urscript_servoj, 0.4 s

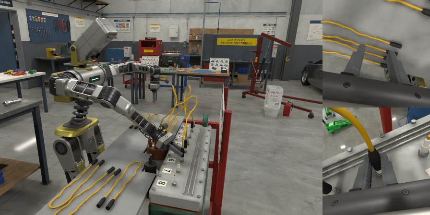R joints 87 11 -135 72 -160 60 -52, 655 -142 74, 88 -22 -42, -24 -97 -1, 17. L joints 111 80 -109 116 94 -89 42, 360 360 195, 1 -1 -100, 11 -99 1, 40. Torso joints 471. Base. Camera 830 -1159 610, -26 92 -28, 96 27 2
servoj([1.5215, 0.1870, -2.3581, 1.2616, -2.7871, 1.0421, -0.9013]) # right
rq_move(216) # right
servoj([1.9393, 1.4025, -1.9111, 2.0333, 1.6397, -1.5576, 0.7328]) # left
rq_move(163) # left
set_torso([0.471])
set_base([0.000, 0.000, 0.0000])

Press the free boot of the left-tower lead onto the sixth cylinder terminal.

servoj([1.4729, 0.1701, -2.3636, 1.1928, -2.7727, 0.9812, -0.9113]) # right
rq_move(254) # right
servoj([1.9364, 1.3842, -1.9119, 2.0139, 1.6460, -1.5573, 0.7304]) # left
set_torso([0.469])
set_base([0.000, 0.000, -0.0002])
